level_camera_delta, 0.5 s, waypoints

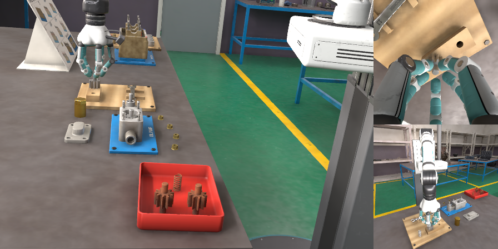R -259 357 1361, 1 100 0, -99 1 -10, 23, tips 0 -20 146, 19 -6 147, 11 16 147, -11 16 146, -19 -7 147. Camera 441, 3 35 94, 100 -9 0

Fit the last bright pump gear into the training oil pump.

R500510500500500500497t500503500i496501500m498497500r502498501l504502500
